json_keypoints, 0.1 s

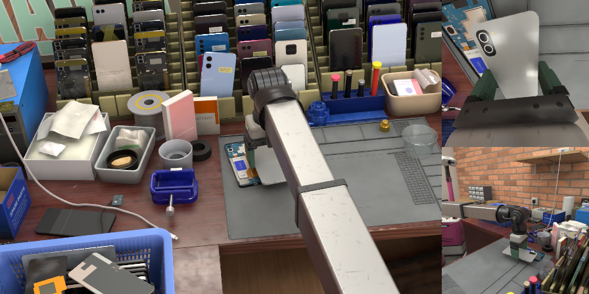R 563 821 38, 0 0 -100, 80 -59 0, 78. Camera -433 4 1052, 57 55 -61, 66 -75 -7
{"arm": {"points": [562.9, 820.9, 157.7, 523.2, 850.4, 38.0, 601.9, 792.2, 37.5]}}

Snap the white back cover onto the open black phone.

{"arm": {"points": [561.5, 824.1, 157.5, 525.3, 851.1, 37.7, 596.9, 798.2, 37.3]}}
